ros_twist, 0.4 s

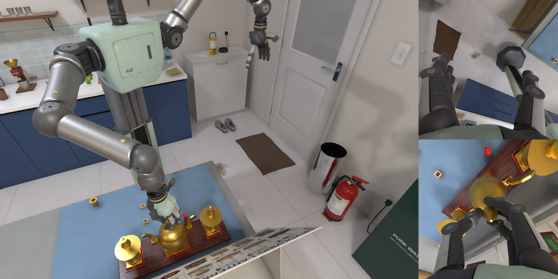R 626 -304 200, 3 4 -100, 88 47 5, 24, tips 0 -18 144, 23 2 144, 0 23 146, -23 2 145. L 455 471 517, 0 0 -100, 0 -100 0, 126, tips 0 76 145, 23 -74 147, 0 -74 147, -23 -74 147. Base. Camera 1035 -498 906, -54 56 -63, 74 68 -3

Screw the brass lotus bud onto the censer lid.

right_twist: {linear: {x: 0.001, y: 0.007, z: 0.000}, angular: {x: -0.01, y: 0.00, z: -1.83}}
right_gripper: {position: 0.009}
right_thumb: {thumb_x: 0.000, thumb_y: 0.000, thumb_z: 0.000}
right_index: {index_x: 0.000, index_y: 0.000, index_z: 0.000}
right_middle: {middle_x: 0.000, middle_y: 0.000, middle_z: 0.000}
right_ring: {ring_x: 0.000, ring_y: 0.000, ring_z: 0.000}
left_twist: {linear: {x: 0.000, y: 0.000, z: 0.000}, angular: {x: 0.00, y: 0.00, z: 0.00}}
left_gripper: {position: 0.126}
left_thumb: {thumb_x: 0.000, thumb_y: 0.000, thumb_z: 0.000}
left_index: {index_x: 0.000, index_y: 0.000, index_z: 0.000}
left_middle: {middle_x: 0.000, middle_y: 0.000, middle_z: 0.000}
left_ring: {ring_x: 0.000, ring_y: 0.000, ring_z: 0.000}
cmd_vel: {linear: {x: 0.000, y: 0.000}, angular: {z: 0.000}}
